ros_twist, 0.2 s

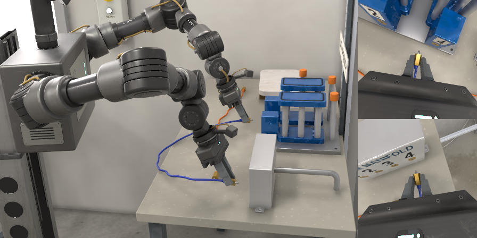R 569 -275 65, 42 -12 -90, -32 -95 -2, 17. L 654 134 67, 44 -4 -90, -7 -100 1, 17. Base. Camera 493 -1485 771, -4 92 -40, 100 2 -6

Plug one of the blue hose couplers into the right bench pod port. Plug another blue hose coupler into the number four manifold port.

right_twist: {linear: {x: 0.044, y: -0.019, z: -0.018}, angular: {x: -0.07, y: -0.03, z: 0.34}}
right_gripper: {position: 0.000}
left_twist: {linear: {x: 0.031, y: -0.111, z: -0.021}, angular: {x: 0.03, y: -0.04, z: -0.42}}
left_gripper: {position: 0.000}
cmd_vel: {linear: {x: 0.000, y: 0.000}, angular: {z: 0.00}}
